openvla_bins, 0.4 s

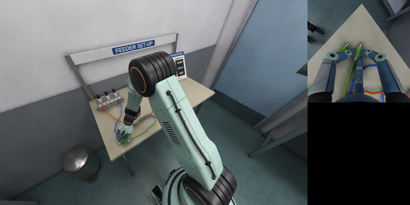R -215 247 691, -38 83 41, -76 -53 38, 14, tips 0 -18 146, 11 7 148, -11 9 145. Base. Camera 682, 0 -70 -71

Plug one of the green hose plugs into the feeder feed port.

128 128 128 129 128 128 46 128 147 115 107 116 107 150 115 108 128 128 128
